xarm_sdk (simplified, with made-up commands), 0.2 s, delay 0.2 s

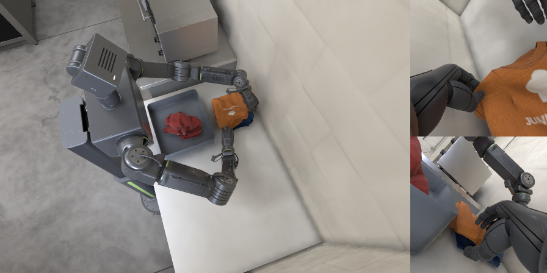R 458 -38 64, 20 61 -76, 23 73 64, 44, tips 12 11 105, 18 68 105, 3 68 105, -10 68 102, -24 70 92. L 634 49 112, 18 15 -97, -23 97 10, 0, tips 17 -45 98, 17 -56 106, 4 -49 105, -11 -46 102, -23 -48 92. Base. Camera 252 -502 1208, 8 39 -92, 95 -32 -5
right.set_servo_cartesian([457.7, -37.6, 64.0, 139.9, 0.1, 162.3])
right.set_gripper_position(469)
right.move_thumb(12.4, 10.8, 104.7)
right.move_index(17.7, 67.6, 105.0)
right.move_middle(2.9, 68.3, 105.0)
right.move_ring(-10.5, 68.2, 102.2)
right.move_little(-23.6, 69.6, 92.0)
left.set_servo_cartesian([633.7, 49.0, 111.6, 174.0, 12.0, -168.2])
left.set_gripper_position(0)
left.move_thumb(16.6, -44.8, 98.5)
left.move_index(17.3, -55.6, 105.6)
left.move_middle(4.2, -48.8, 104.8)
left.move_ring(-10.8, -45.7, 102.3)
left.move_little(-23.2, -47.6, 91.8)
base.move(0.0, 0.0, 0.0)

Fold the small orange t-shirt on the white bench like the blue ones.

right.set_servo_cartesian([456.3, -23.0, 43.6, 136.8, 7.9, 168.8])
right.set_gripper_position(473)
right.move_thumb(11.9, 10.9, 104.6)
right.move_index(17.6, 67.5, 105.0)
right.move_middle(3.0, 68.2, 105.1)
right.move_little(-23.5, 69.8, 92.0)
left.set_servo_cartesian([633.7, 48.9, 111.6, 173.9, 12.0, -168.2])
left.move_thumb(19.8, -71.8, 76.2)
left.move_index(16.8, -25.6, 91.5)
left.move_middle(3.9, -36.3, 98.3)
left.move_ring(-10.9, -46.5, 102.3)
left.move_little(-23.2, -47.5, 91.8)
base.move(-0.1, -0.1, 0.0)
